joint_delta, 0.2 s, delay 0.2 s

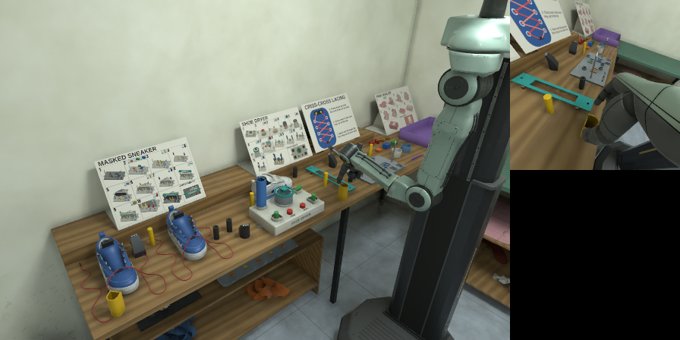R joints 90 -1 105 -38 -87 96, -44 -467 117, -1 -35 -94, -100 4 0, 39, tips 19 16 149, 19 96 150, 8 53 90, -13 49 80. Torso joints 772. Base. Camera 1203 420 952, -54 -70 -47, -79 62 -1

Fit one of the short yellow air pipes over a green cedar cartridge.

R497495440495550543490t500507500i500492500m500500500r500500500 B500500500
